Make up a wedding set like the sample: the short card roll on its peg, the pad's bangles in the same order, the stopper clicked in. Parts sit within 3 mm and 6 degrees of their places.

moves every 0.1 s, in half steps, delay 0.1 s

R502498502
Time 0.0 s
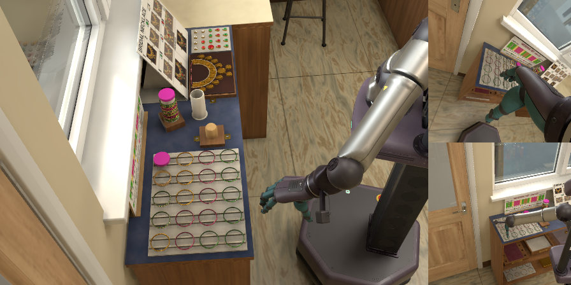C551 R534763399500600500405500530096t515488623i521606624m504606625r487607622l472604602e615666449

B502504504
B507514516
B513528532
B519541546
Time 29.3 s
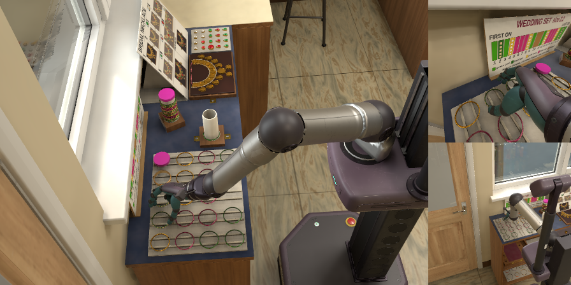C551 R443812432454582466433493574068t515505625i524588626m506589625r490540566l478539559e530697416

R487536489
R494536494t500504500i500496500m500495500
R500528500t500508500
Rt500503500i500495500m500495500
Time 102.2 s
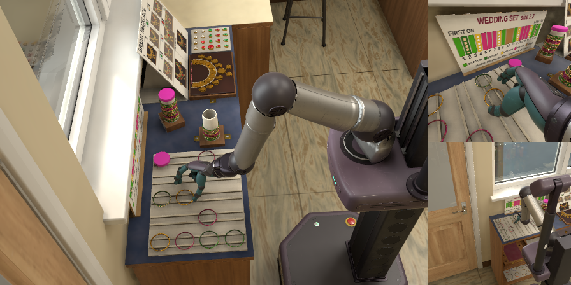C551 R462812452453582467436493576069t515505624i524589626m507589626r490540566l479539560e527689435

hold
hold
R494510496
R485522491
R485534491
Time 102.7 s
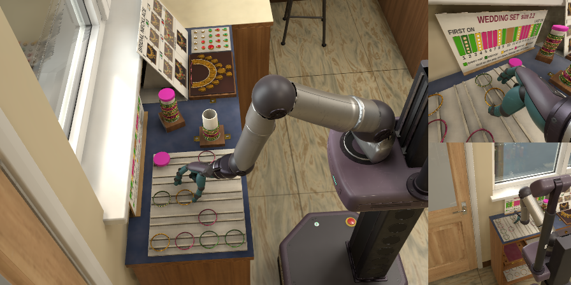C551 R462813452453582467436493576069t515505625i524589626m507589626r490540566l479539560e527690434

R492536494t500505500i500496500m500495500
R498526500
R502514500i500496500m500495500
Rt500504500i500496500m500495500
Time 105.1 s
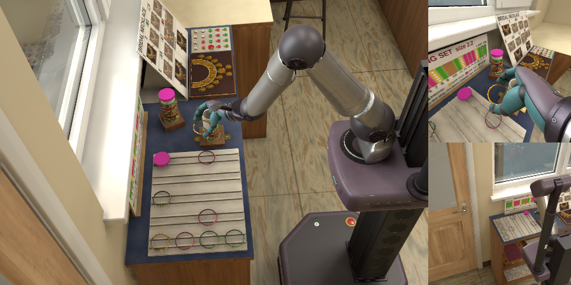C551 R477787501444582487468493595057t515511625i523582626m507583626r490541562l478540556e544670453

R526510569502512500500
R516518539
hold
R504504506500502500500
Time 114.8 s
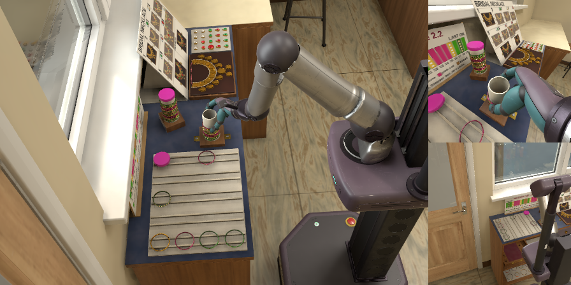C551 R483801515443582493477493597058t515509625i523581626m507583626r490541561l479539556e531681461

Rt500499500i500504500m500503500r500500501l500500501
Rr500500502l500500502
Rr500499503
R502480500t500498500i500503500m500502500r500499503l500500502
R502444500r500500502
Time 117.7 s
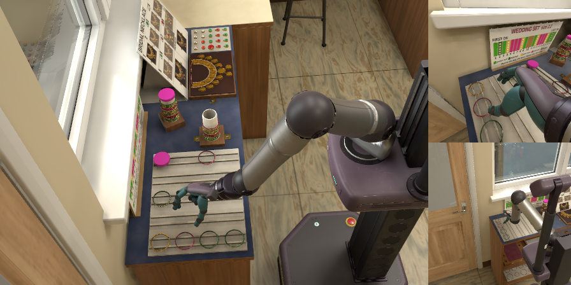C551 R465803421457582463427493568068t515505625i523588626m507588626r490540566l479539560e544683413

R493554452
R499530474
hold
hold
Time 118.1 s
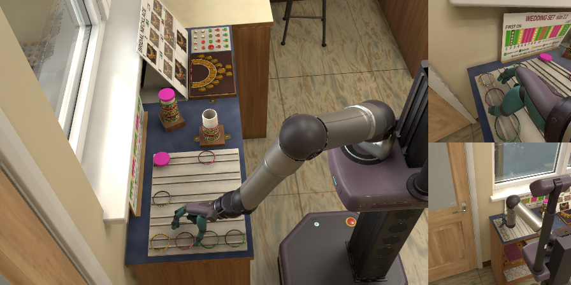C551 R463812413457582461425493566068t515505625i523588626m507588626r490540566l479539560e540693406

hold
hold
hold
R500498504
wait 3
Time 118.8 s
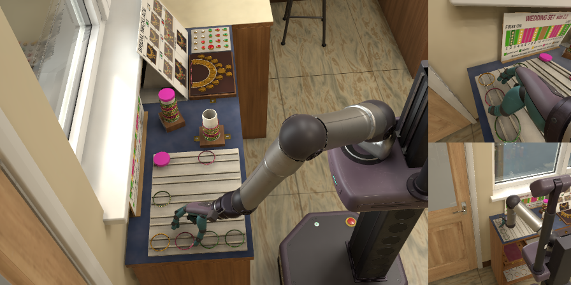C551 R463812413457582461426493566068t515505625i523588626m507588626r490540566l479539560e539693406

R496510494
R489522489
R489534487
R494536494t500503500i500496500m500495500
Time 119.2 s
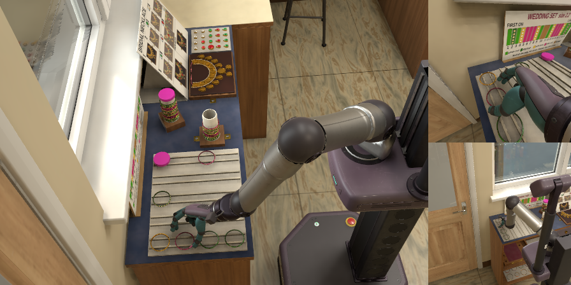C551 R462814412457582461425493566068t515505625i523588626m507588626r490540566l479539560e539694405

R498526498
R502514502t500503500i500496500m500495500
R502504502t500503500i500496500m500496500
Rt500503500i500496500
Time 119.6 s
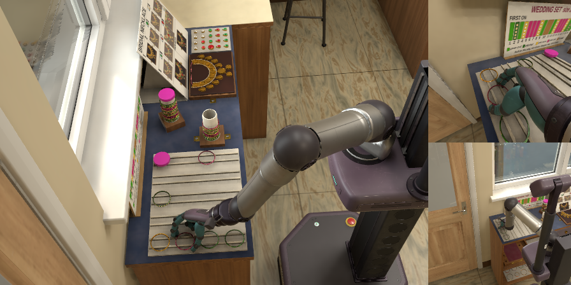C551 R461819411457582461426493566061t515508625i523584626m507583626r490540566l479539560e537699404

hold
Rt500501500i500500499
Rt500502500m500498499r500500498l500500498
R502494504t500503500i500499500m500497499r500500497
R505476512l500500497
R508452528500502500500r499501498
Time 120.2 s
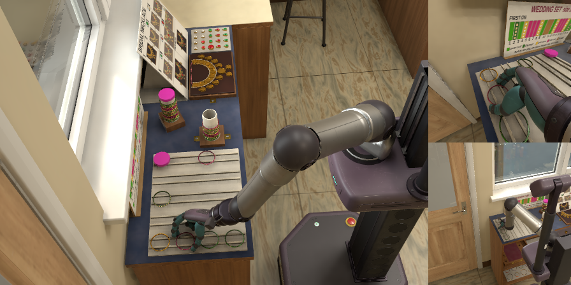C551 R461819411457582461425493566058t515509625i523581625m507582625r491540564l479539558e536699404

R513438559500508500500r499501498e518446531
R521438589500514500500m500497500e516444539
R526444609500520500500t499503500r500500499e513448545
R529450617500522500500e509452550
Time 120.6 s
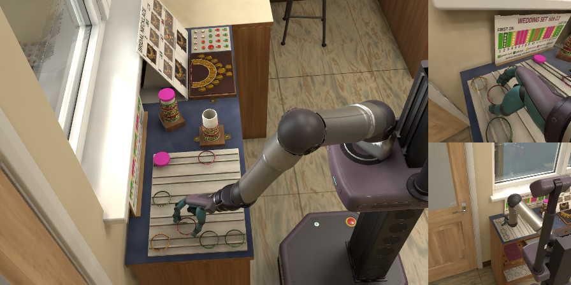C551 R463809422456582464429493570057t515509625i523580625m507582625r490541562l479539556e539691409

R529454621500522500500e505456552
R529456623500522500500e505460554
R527458623500522500500e505462554
R527460621500524500500
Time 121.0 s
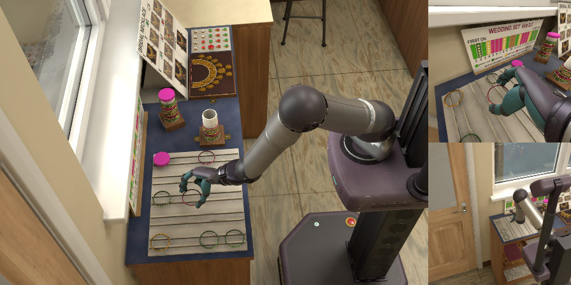C551 R468801442451582470439493579057t515509625i523580625m507582625r490541562l479539556e540683418

R529462623500524500500
R531464622500524500500
R531466624500522500500
R529466625500522500500
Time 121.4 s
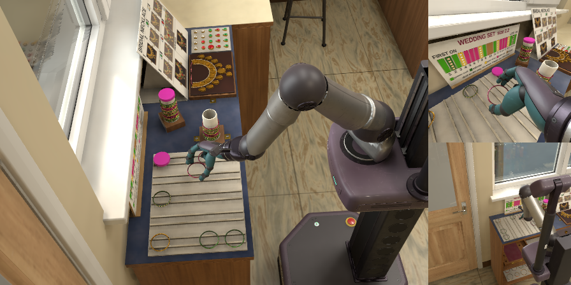C551 R472795464447582477451493587057t515509625i523580625m507582625r490541562l479539556e541677428

R529468625500522500500
R529468625500522500500
R529470625500522500500e505484556
R529474625500524500500t501504500l500501499
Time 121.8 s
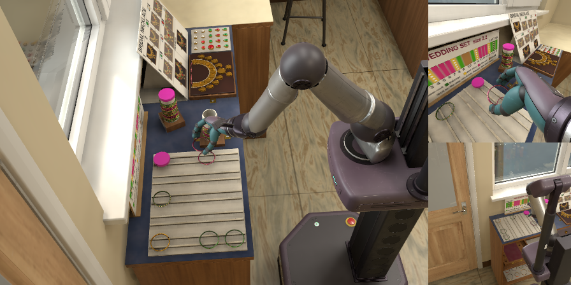C551 R476789485445582484462493592057t515509625i523580625m507582625r490541562l479539556e542672439

R529478623500524500500
R527484621500522500500
R524494605500516500500
R521506583
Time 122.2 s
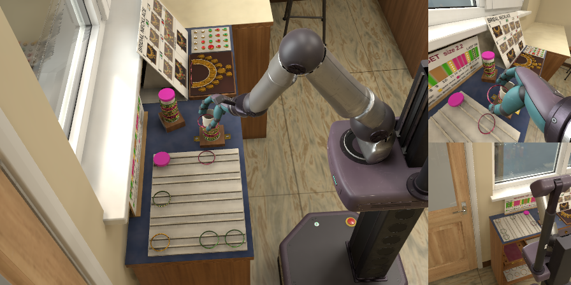C551 R481786507443582491475493597057t516509625i523580625m507582626r490541561l478540555e543671449

R513508549
hold
hold
hold
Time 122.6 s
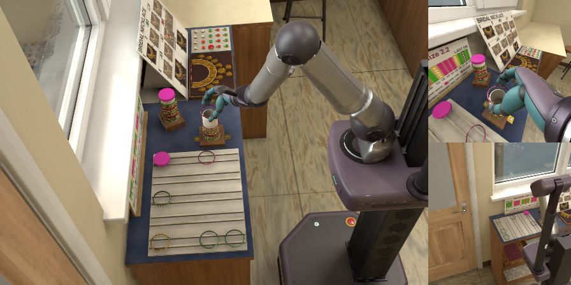C551 R483787515443582492477493597057t516509625i523580625m507582626r490541561l478540555e541671457

hold
hold
R502500500
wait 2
R502514498
R502528498t499503500
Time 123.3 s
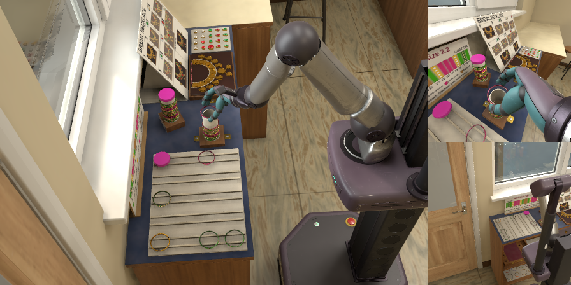C551 R483787515443582493477493597057t516509625i523580625m507582626r490541561l478540555e541672456

R502540498
R502544500
R502548502
R504550502t500502500
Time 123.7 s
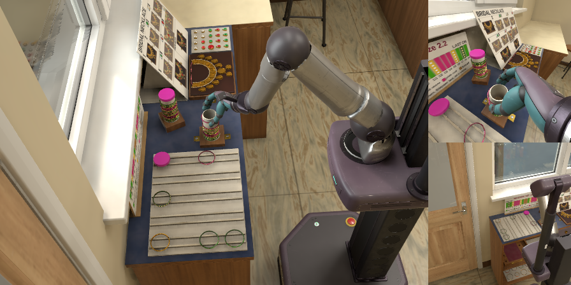C551 R483794515443582493477493597057t515509625i523580625m507582626r490541561l478540555e536676457

R502538500t500501500m500499500
Rt500499500i500501500m500501500
R502506500t500497500i500503500m500503500
Rm500503500
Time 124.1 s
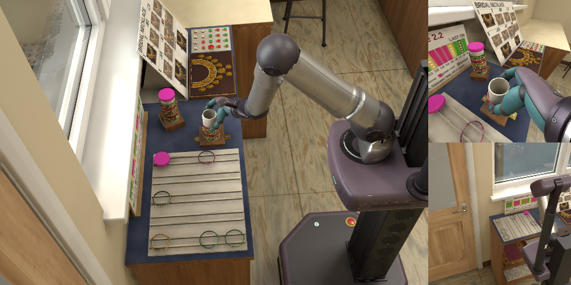C551 R483800515443582493477493597058t515508625i523580625m507583626r490541561l478540555e531681459

hold
Rt500501500i500504500m500502500r500500502l500500502
hold
R502492500t500499500i500505500m500503500r500500502e502498494
R502462500500498500500r500500502l500500501e525472489
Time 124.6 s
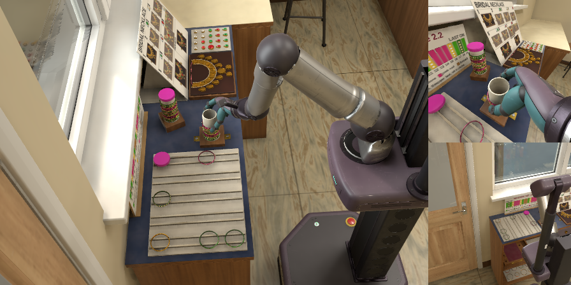C551 R483800515443582493477493597063t515507625i523585625m507586626r490541563l478540557e531681459

R502426500500496500500r500500502l500500501
R502392496500490500500
R501374490500484500500r500499501
R497368474500480500500l501499501
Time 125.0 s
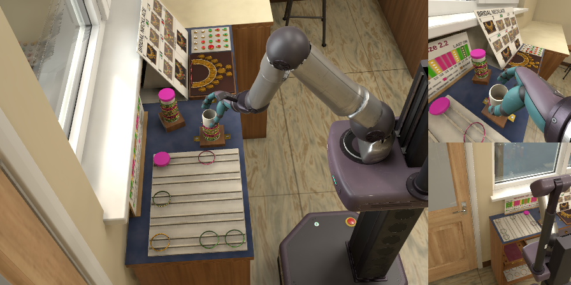C551 R482791514443582491475493597067t515506625i523588625m507588626r490541565l478540558e539674458

R494380456500478500500
R488428429500478500500
R487486409500478500500
R485550409500478500500
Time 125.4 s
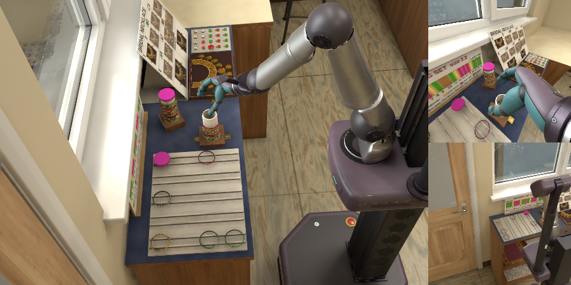C551 R482770508445582485464493593068t515506625i523588625m507588626r490540566l479539559e559660456

R488592427500478500500
R491618448498478500500e390566510
R496628464498478500500e379584521
R499632474498478500500
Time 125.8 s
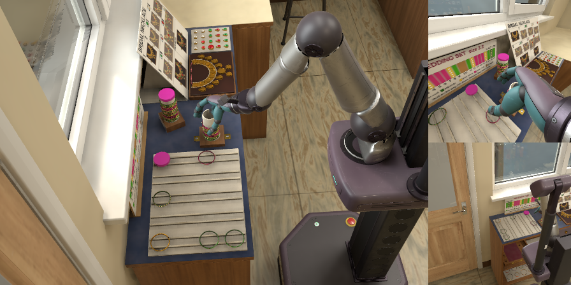C551 R479783494448582478452493587068t515506625i523588625m507588626r490540566l479539559e549666454

R499630482500480502500
R501616490500484502500
R502594496500490500500
R502556498
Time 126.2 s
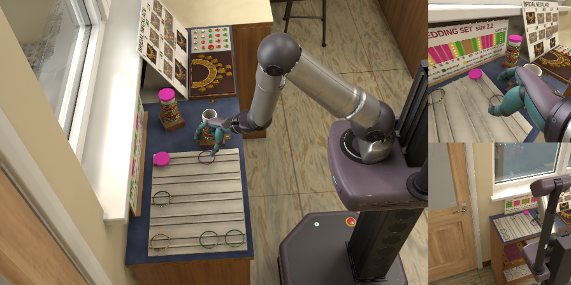C551 R479805490451582471441493581068t515506625i523588625m507588626r490540566l479539559e530683459

R504526500500498500500
R502504500
hold
hold
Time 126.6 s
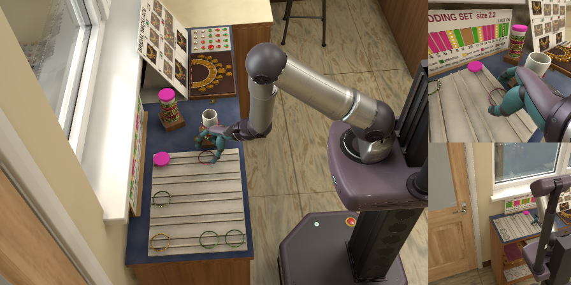C551 R479812489451582470439493579068t515506625i523588625m507588626r490540566l479539559e525690461

R500512502
R498524502
R500534502
R500532500t500503500i500495500m500495500
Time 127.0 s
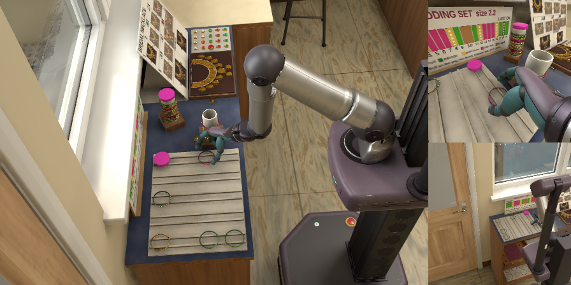C551 R478815489451582470439493579068t515506625i523588625m507588626r490540566l479539559e524691462

R502522500
R502514500t500503500i500495500m500495500
Rt500503500i500496500m500496500
Rt500503500
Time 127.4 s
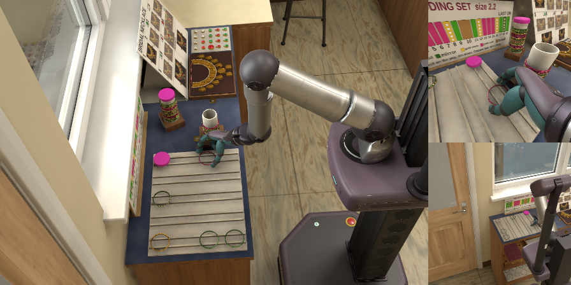C551 R478819489451582470439493579060t515508625i523583625m507583626r490540566l479539559e521696462

Rt500503500
Rt500502500
Rt500504500i500499500m499497499r500501498l500500498
R502494500i500498500m499496499r500500497
R502472500t500504500l501500497
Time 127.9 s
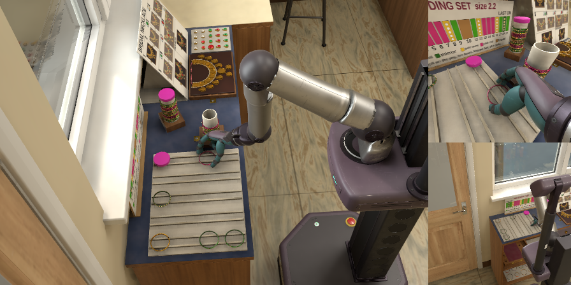C551 R478819489451582470439493579057t515509625i523580625m506582625r490540565l479539558e521696462

R502442502t499505500i500498500r500500497e533448486
R502408502500506500500l500501498
R502388502500512500500m501496500r500501498
R502376504500518500500i500499500r500501498l500501499
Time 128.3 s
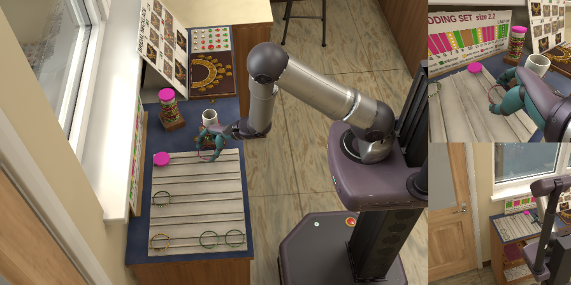C551 R478809490451582471441493580055t515510625i523578625m506581625r490540561l479540555e525689460

R504374506500520500500
R505374512500520500500
R507374516500520500500
R507376524498520500500
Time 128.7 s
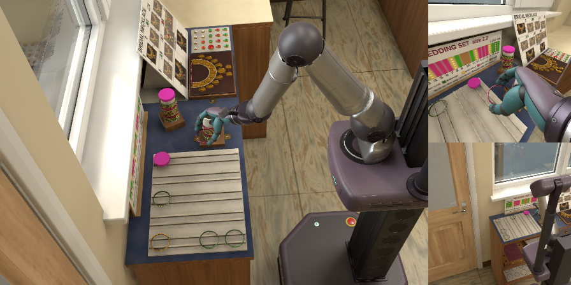C551 R478787491448582477451493587055t515510625i523578625m507582626r490541560l479541555e543670454

R508380534500520500500
R511396553500518500500
R514424573500518500500
R517480585500520500500
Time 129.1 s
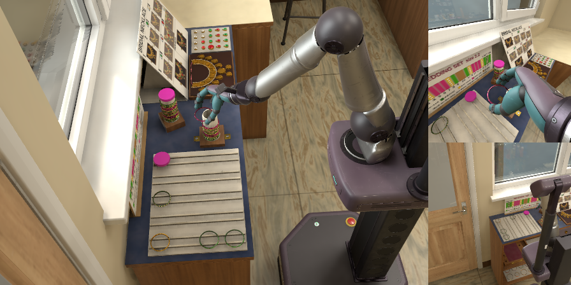C551 R480768498446582483461493592055t515510625i523578625m507582626r490541560l479541555e562659450

R517536587500520500500
R514584569500520500500e403546523
R511602553500518500500e389560518
R508598532500514502500
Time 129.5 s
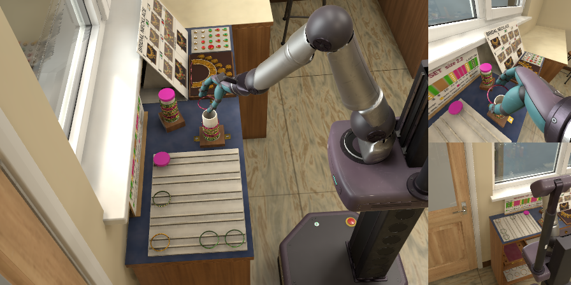C551 R482774512444582489472494596055t515510625i523578625m507582626r490541560l479541555e557661455

R507582518
R506550506
R504524502500502500500
hold
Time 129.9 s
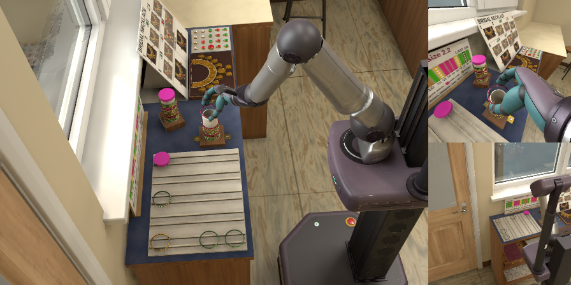C551 R482787515443582492476493597055t515510625i523578625m507582626r490541560l479541555e542671457

hold
hold
R502512500
R502524500
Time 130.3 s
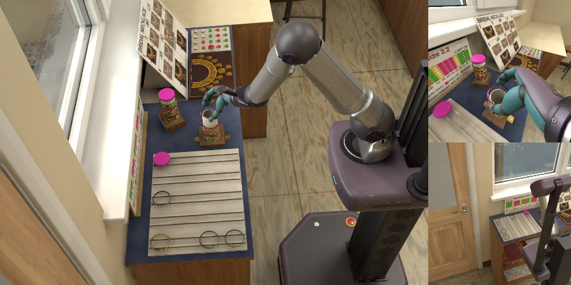C551 R483787515443582492477493597055t515510625i523578625m507582626r490541560l479541555e542671457

R502538500
R500540500t501505500m499495499
R502546500
R502546500t501504500m500496500
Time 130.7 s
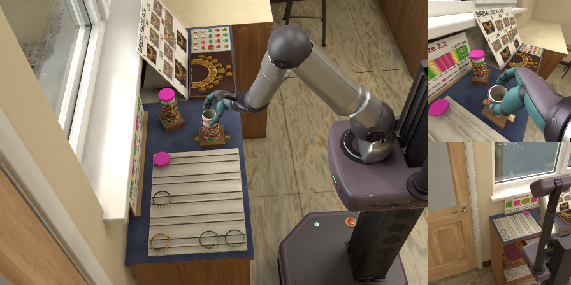C551 R482793515443582492477493597055t515510625i523578625m506581626r490541560l479541555e537675458

R502534500t500501500m501499500
R502518500t499499500i500501500m501501500
Rt499497500i500504500m500504500
Rt499496500i500505500m500504500
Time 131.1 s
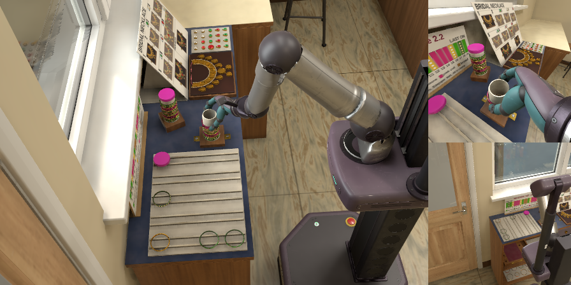C551 R482799515443582492477493597056t516509625i523578625m507582626r490541560l479541555e532680459

hold
Rt500500499i500505500m500502500r500500502l500500502
Rt500501500r500499504l500498503
R502494502t500499500i500506500m500503500r500499505
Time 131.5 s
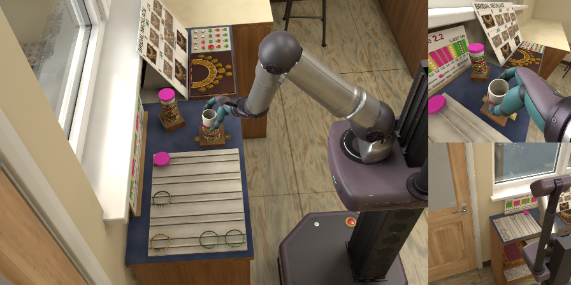C551 R482799515443582492477493597064t515507624i523584626m507586626r490541561l478540555e532680459

R502462500500498500500t500498500r500499503l501499503
R502424498500496500500r500500502
R498388492500492500500
R495372482500488500500m499500499l500500501
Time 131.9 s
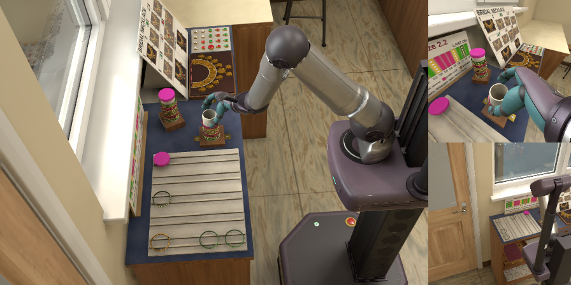C551 R482792515443582491476493597069t515505624i523589626m507589626r490540565l479539559e536676459

R488370463500484500500
R481380443500482500500
R469402418500482500500
R460428398500482500500
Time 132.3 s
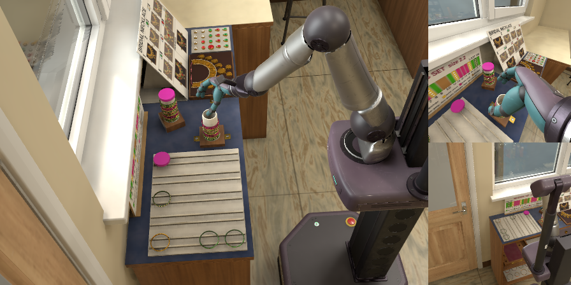C551 R480770508444582486467493594069t515505624i523589625m506589625r490540566l479539560e556662455

R453460382500482500500
R453488374500482500500
R453514372500482500500e482518423
R453530374500484500500
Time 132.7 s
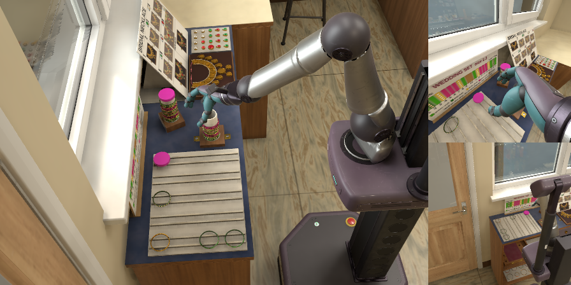C551 R472764487446582481457493590069t515505624i523589625m506589625r490540566l479539560e564659444

R453542378500484502500
R453550380500484502500
R457558384500482502500
R458564386500482500500
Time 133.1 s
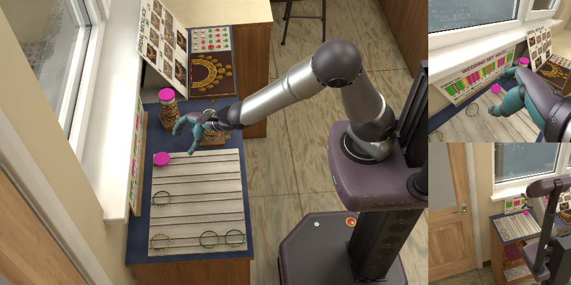C551 R464771466448582476449493586069t515505624i523589625m506589625r490540566l479539560e558664431

R460568388500482500500
R458572390498482500500
R460576394498482500500
R460578396498484500500
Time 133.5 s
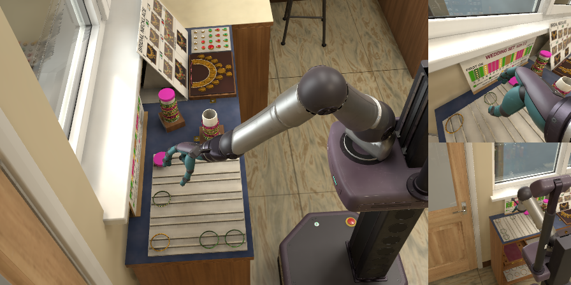C551 R456783446451582470440493580069t515505624i523589625m506589625r490540566l479539560e550673421

R462582398500484500500
R462582398500484502500
R464586400500482502500
R465586408500484500500e467586448
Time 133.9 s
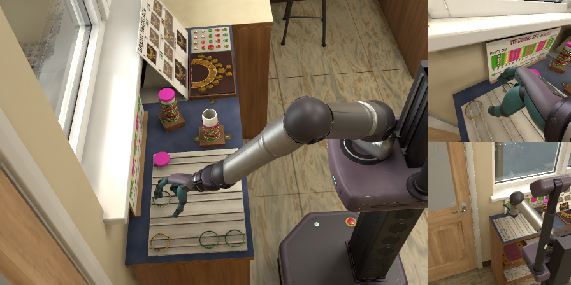C551 R450798428454582466432493573069t515505624i523589625m506589625r490540566l479539560e542685411

R472580421500488500500
R479566439
R488542465
hold
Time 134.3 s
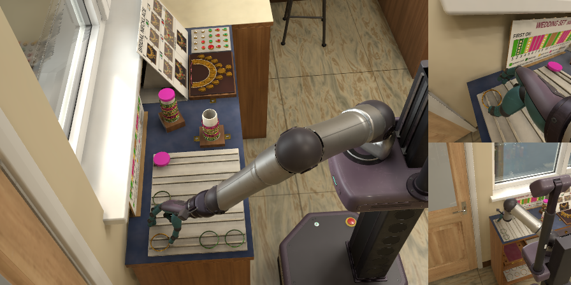C551 R445811414457582463428493569069t515505624i523589625m506589625r490540566l479539560e538699402

hold
hold
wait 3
R502496504
hold
